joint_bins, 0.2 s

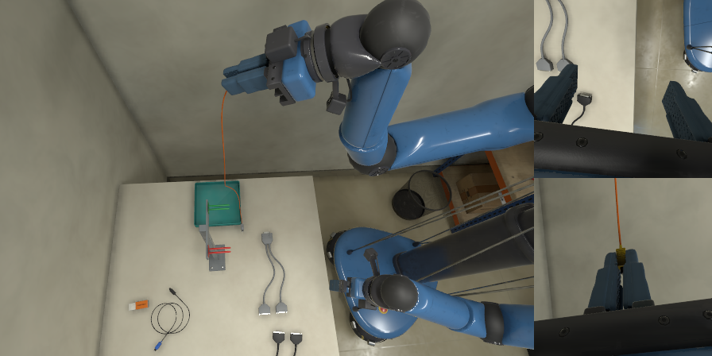R joints 5 71 99 -17 -112 0, 702 -324 753, 78 -33 -53, 35 93 -6, 9. L joints -27 10 110 5 -109 97, 457 1 205, 13 -16 -98, -91 37 -18, 94. Torso joints 786. Camera 760 -9 1117, -16 -38 -91, -96 26 6

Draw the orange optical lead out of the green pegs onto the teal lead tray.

130 138 112 129 127 128 0 129 126 132 129 130 127 255 128
